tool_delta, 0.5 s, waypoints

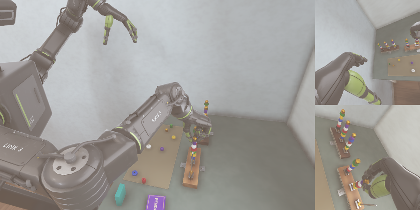R 115 405 508, 0 100 0, 92 0 40, 6, tips 15 36 123, 23 56 125, 5 57 125, -10 41 63, -21 40 56. L -153 105 759, 0 100 0, -97 0 -24, 96, tips 15 12 123, 21 -106 124, 4 -106 125, -13 -107 122, -28 -104 102. Base. Camera 544, -2 47 88, 100 4 0

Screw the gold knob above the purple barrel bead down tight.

R499500499500500529494t503524489i498487495m500487493r500500496l500501497 L500500500500500500500 B500500500
